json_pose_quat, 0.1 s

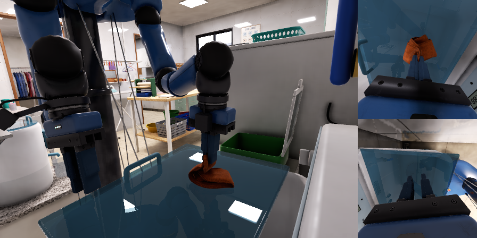R 441 -309 162, 20 -5 -98, -96 -23 -19, 22. L 550 -63 144, -8 0 -100, 100 1 -8, 4. Base. Camera 766 -429 339, -62 75 -22, 77 63 -6
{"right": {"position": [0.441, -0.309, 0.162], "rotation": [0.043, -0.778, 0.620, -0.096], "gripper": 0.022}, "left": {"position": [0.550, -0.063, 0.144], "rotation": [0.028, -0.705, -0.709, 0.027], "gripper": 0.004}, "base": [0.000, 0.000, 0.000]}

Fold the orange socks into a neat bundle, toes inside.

{"left": {"position": [0.558, -0.063, 0.130], "rotation": [0.056, -0.700, -0.710, 0.056], "gripper": 0.000}}
